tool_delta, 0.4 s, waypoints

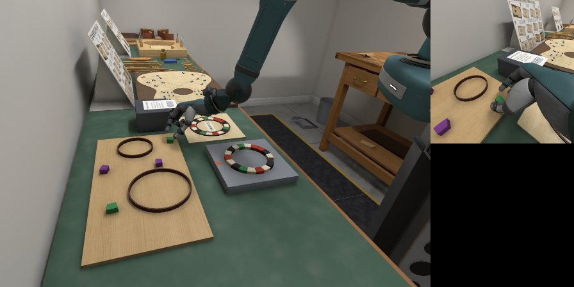R -109 380 698, -53 73 -43, -63 0 78, 18, tips 15 24 124, 15 70 126, 6 44 74. Base. Camera 429, 3 51 86, 100 -6 0

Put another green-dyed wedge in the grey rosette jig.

R487504515501498500499t500500500i500500499m500500500 B500500500
